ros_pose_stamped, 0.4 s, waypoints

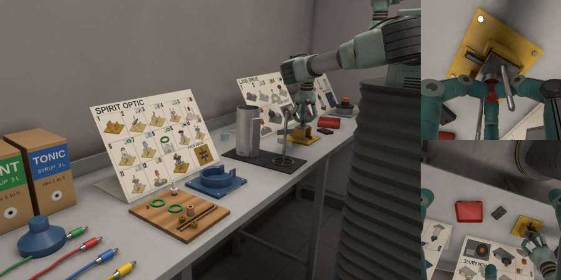R 394 -383 371, 0 0 -100, 0 100 0, 142, tips 0 -82 147, 71 41 147, -71 41 147. L 522 -81 84, 1 -2 -100, 30 95 -1, 10, tips 0 14 132, 11 -5 132, -12 -6 132. Base. Camera -306 1088 458, 75 -58 -32, -61 -79 -1
right_pose: {position: {x: 0.3935, y: -0.3827, z: 0.3711}, orientation: {x: 0.000, y: -1.000, z: -0.001, w: 0.001}}
right_gripper: {position: 0.1421}
right_thumb: {thumb_x: 0.0000, thumb_y: -0.0818, thumb_z: 0.1467}
right_index: {index_x: 0.0707, index_y: 0.0408, index_z: 0.1467}
right_middle: {middle_x: -0.0707, middle_y: 0.0408, middle_z: 0.1467}
left_pose: {position: {x: 0.5224, y: -0.0809, z: 0.0841}, orientation: {x: 0.151, y: 0.988, z: -0.008, w: 0.007}}
left_gripper: {position: 0.0102}
left_thumb: {thumb_x: 0.0000, thumb_y: 0.0135, thumb_z: 0.1320}
left_index: {index_x: 0.0107, index_y: -0.0053, index_z: 0.1317}
left_middle: {middle_x: -0.0123, middle_y: -0.0063, middle_z: 0.1320}
base: {forward: 0.0000, left: 0.0000, turn_left: 0.000}

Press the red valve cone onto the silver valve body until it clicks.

right_pose: {position: {x: 0.3931, y: -0.3827, z: 0.3713}, orientation: {x: 0.000, y: -1.000, z: -0.001, w: 0.001}}
left_pose: {position: {x: 0.5226, y: -0.0815, z: 0.0785}, orientation: {x: 0.151, y: 0.988, z: -0.008, w: 0.007}}
left_gripper: {position: 0.0000}
left_thumb: {thumb_x: 0.0000, thumb_y: 0.0020, thumb_z: 0.1246}
left_index: {index_x: -0.0043, index_y: 0.0031, index_z: 0.1194}
left_middle: {middle_x: 0.0036, middle_y: 0.0041, middle_z: 0.1187}
